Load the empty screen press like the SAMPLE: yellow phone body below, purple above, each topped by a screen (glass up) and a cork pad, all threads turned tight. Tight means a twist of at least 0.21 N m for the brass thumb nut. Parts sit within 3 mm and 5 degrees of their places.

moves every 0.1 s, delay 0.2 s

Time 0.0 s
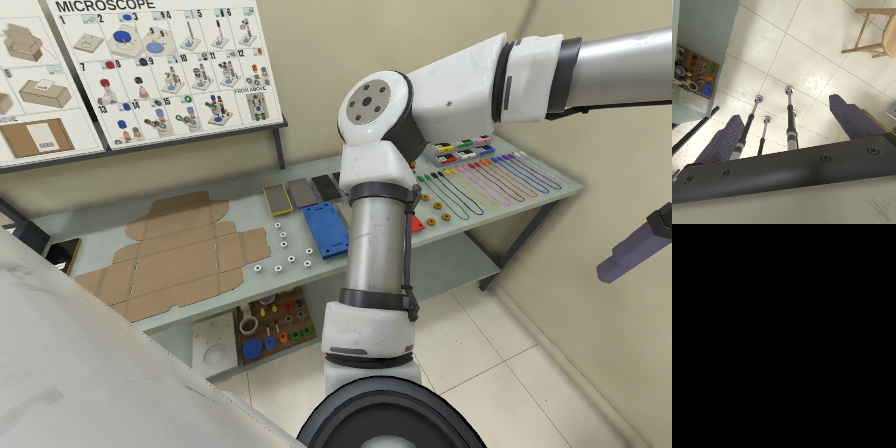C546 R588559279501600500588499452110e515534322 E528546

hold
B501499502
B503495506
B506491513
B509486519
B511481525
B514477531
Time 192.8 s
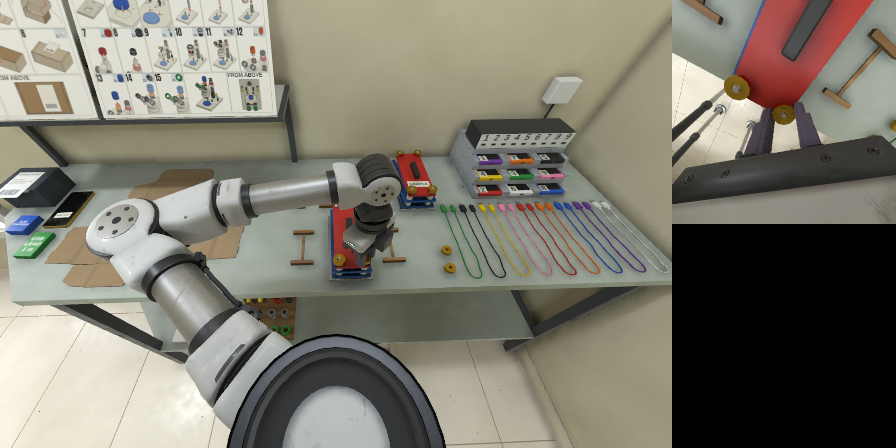C550 R517624327501600500582499558027e430574304 E500550

R500500500500554499500
R500500500500554499500
R500500501501553499500
R500500501501553499500
R500500500501553499500
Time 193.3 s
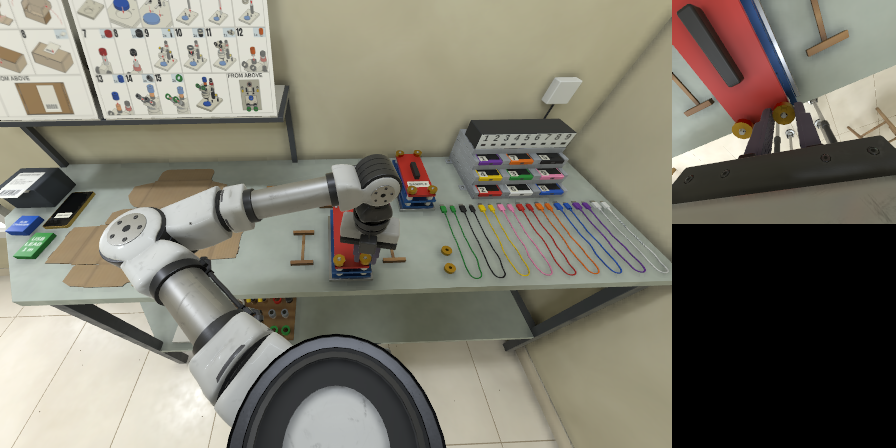C550 R517624327501600500593499463027e430578304 E500550

R500500500500549500510
R500500500500532500508e501506501
R500500500500513500500
hold
hold
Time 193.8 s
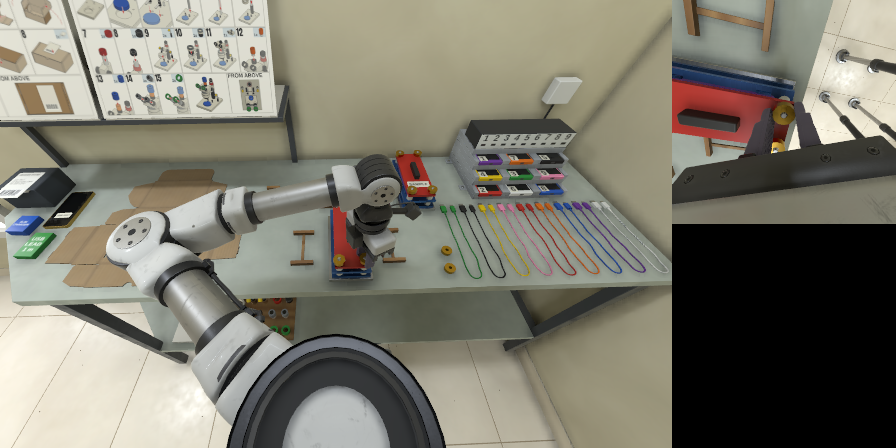C550 R517624327501600500540499408028e431581304 E500550

hold
hold
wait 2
R500500500500478500500
R500500500500456500500
R500500500500448500500
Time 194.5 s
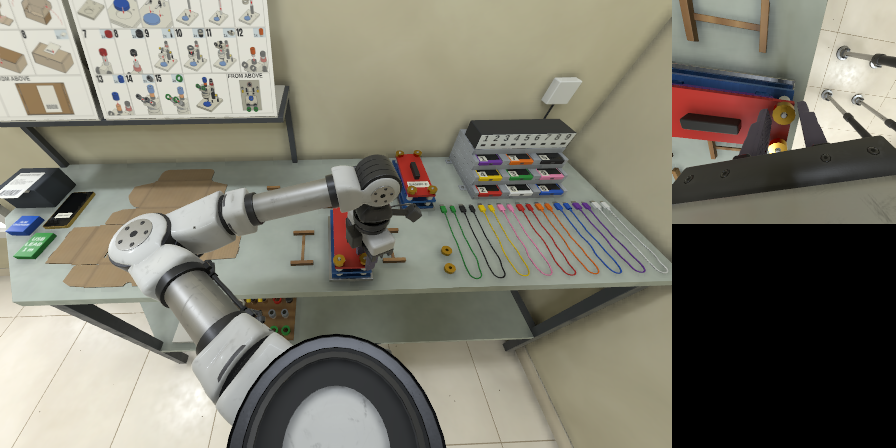C550 R517624327501600500543499410035e431581304 E500550

R500500500500448500500
R500500500499448500500
R500500500499448500500e500495500
R500500501500447500500
R500500500500447501500
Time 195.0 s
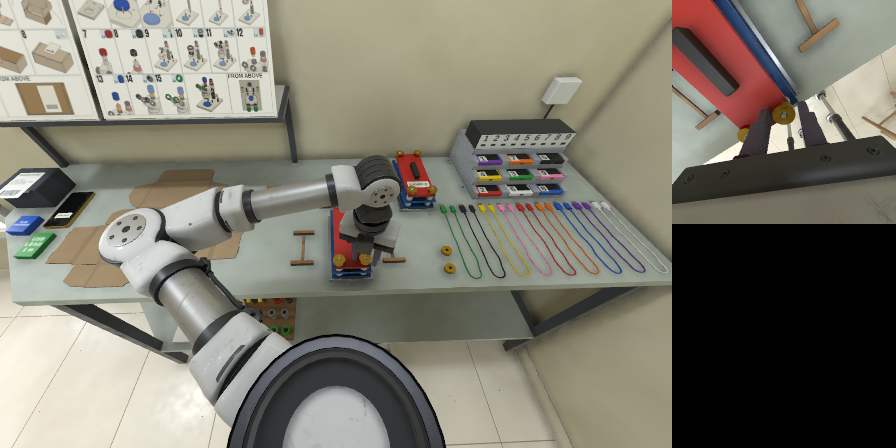C550 R517624327501600500599499484035e430577304 E500550

R500500500499448500500
R500500500499448500500e499495499
R500500500500447500500
R500500500500447500500
R500500500499448500500
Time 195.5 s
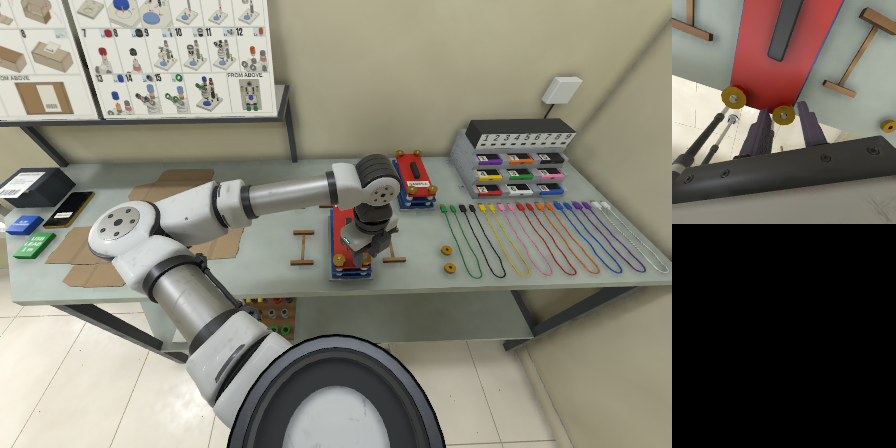C550 R517624327501600500568499573035e430573303 E500550

R500500500499448500500
R500500500500448501500e500494500
R500500500500447501500
R500500500500447500500
R500500500500448500500
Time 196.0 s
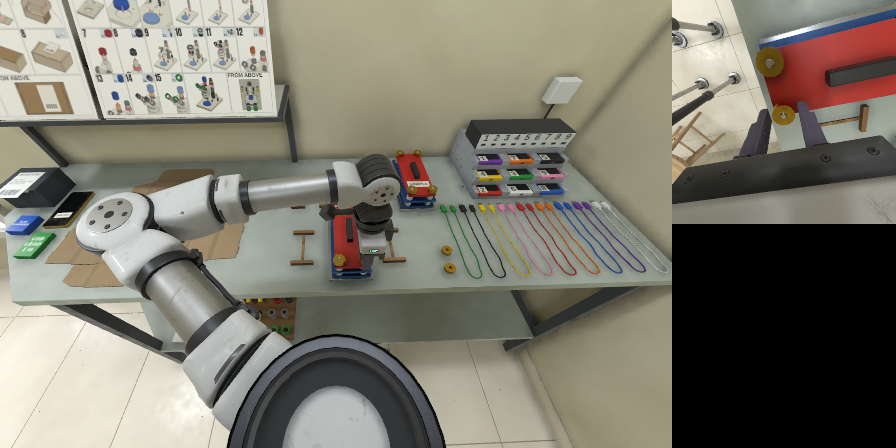C550 R517624327501600500477500597035e430568303 E500550

R500499499499448500500
R500499500499448500500
R500500500500447500500
R500500500500447501500
R500500500499448501500e500491499
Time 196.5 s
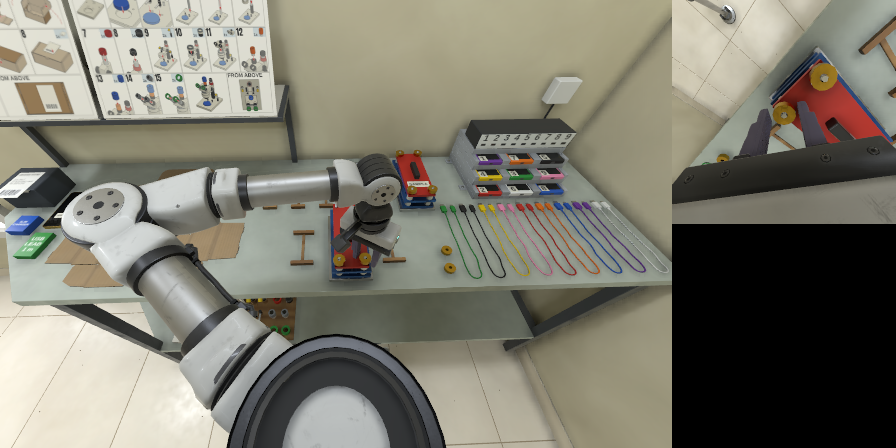C550 R517624327501600500406501535035e430562302 E500550

R500500500500448500500
R500500500500448500500
R500500500500448500500
R500500500499447500500
R500500500499451500500e502489498
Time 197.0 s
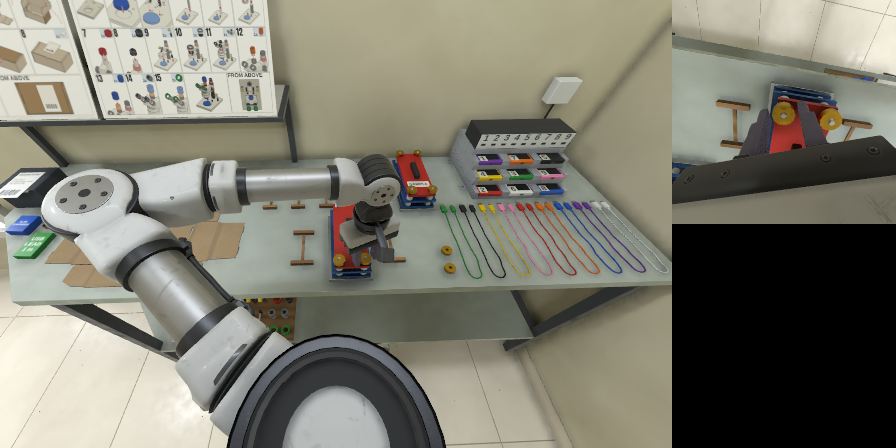C550 R517624327501600500419501442035e431556301 E500550

R500500500500469501500
R500500500
hold
R500500500500500500486
hold
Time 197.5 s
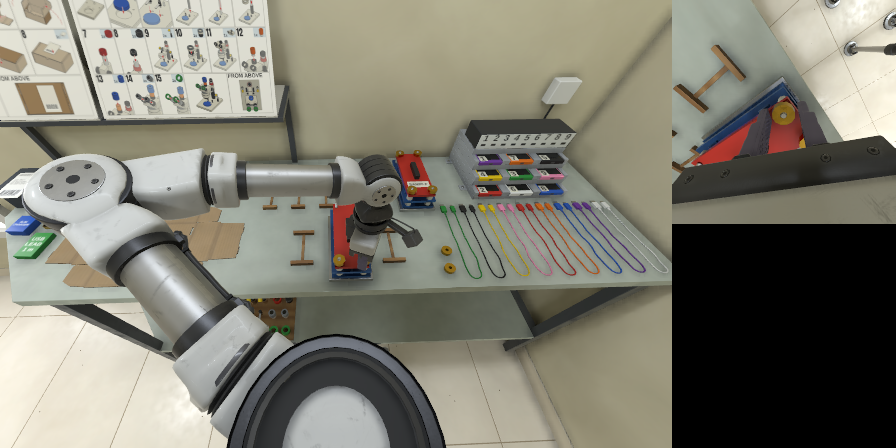C550 R517624327501600500463500407035e432552300 E500550

hold
hold
hold
hold
R500500500500504500500
R500500500500522499500
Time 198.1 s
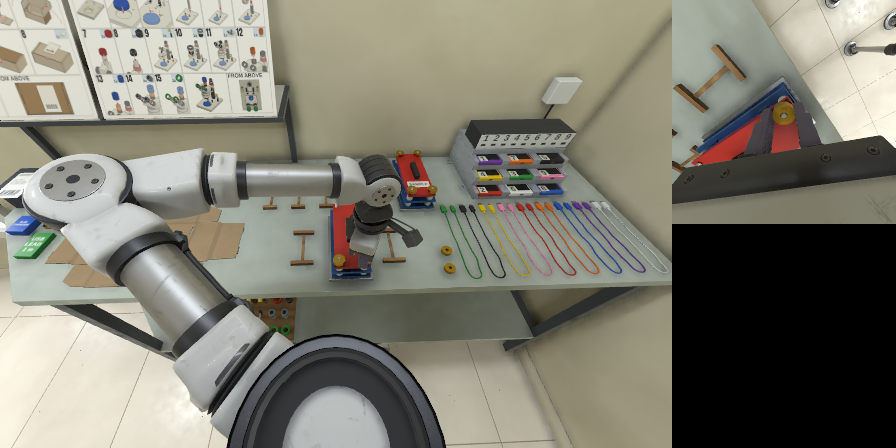C550 R517624327501600500463501407027e432552300 E500550

R500500500500541499490
R500500500500550500500
R500500500501552500500e498516503
R500500500501553499500
R500500500500553499500
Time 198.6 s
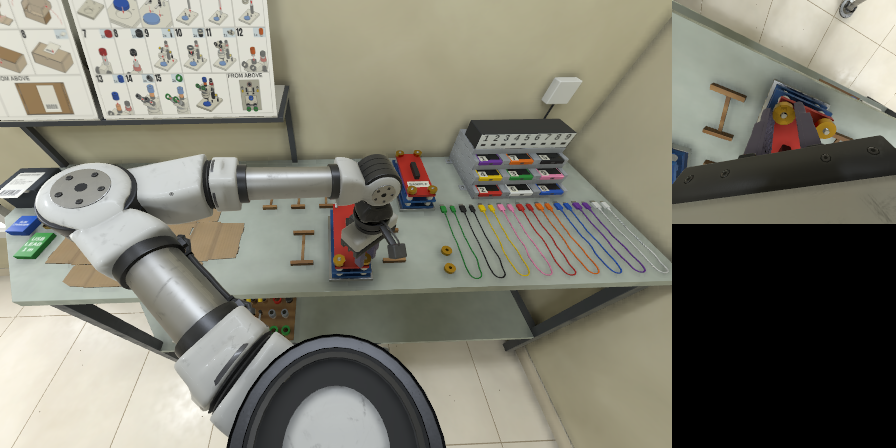C550 R517624327501600500412501453027e431557301 E500550

R500500500500552499500
R500500500500552499500
R500500500501552499500
R500500500501552499500
R500500500500552499500e498514501
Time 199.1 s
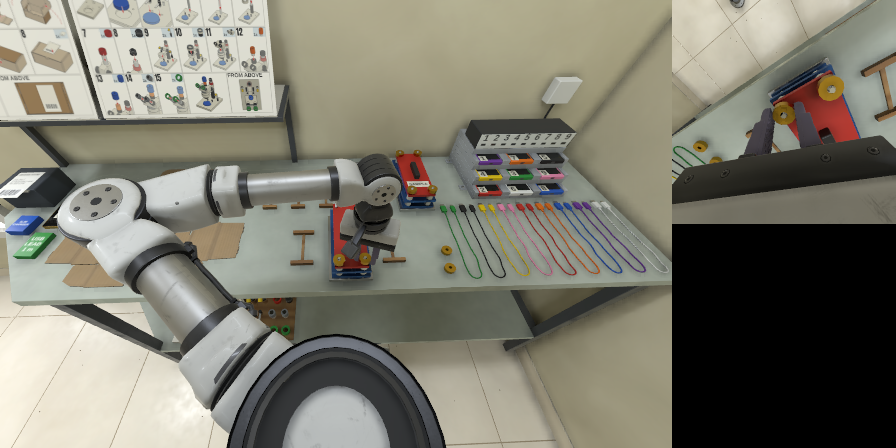C550 R517624327501600500412501547027e430563302 E500550

R500500500500553500500
R500500500500553500500
R500500500500552499500
R500500500500552499500
R500500500500552500500
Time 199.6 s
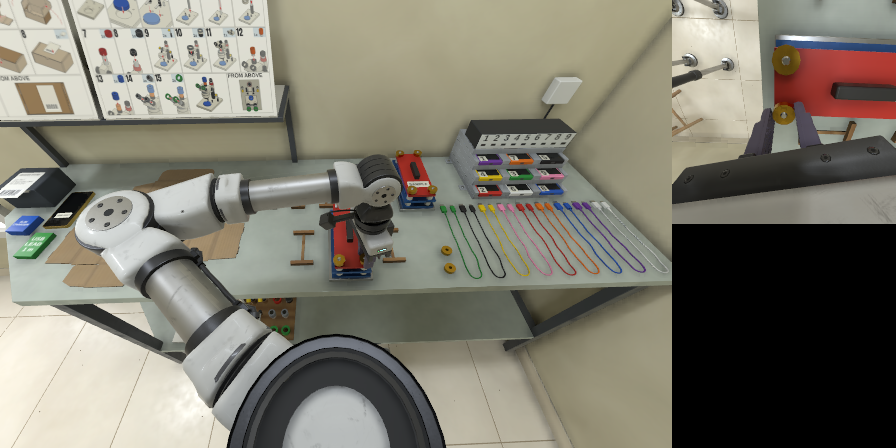C550 R517624327501600500490500600027e430569303 E500550

R500500500501553500500
R500500500501553499500e500511500
R500500500500552499500
R500500500500552500500
R500500500501552500500
